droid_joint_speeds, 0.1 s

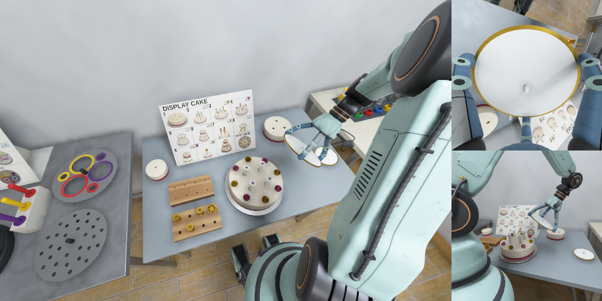R joints 42 25 103 26 78 -124, 317 -181 229, -13 57 -81, 40 78 48, 142, tips 0 -91 141, 78 45 141, -78 44 142. Torso joints 249. Base. Camera 43 191 746, 55 -15 -82, -27 -96 0

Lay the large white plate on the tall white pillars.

[-0.55, -0.54, 0.79, -0.08, -1.01, 0.44, 0.00, 0.000, 0.000, 0.000, 0.000, 0.000, 0.000, 0.000, 0.000, 0.000, 0.000, 0.000, 0.000, 0.00]
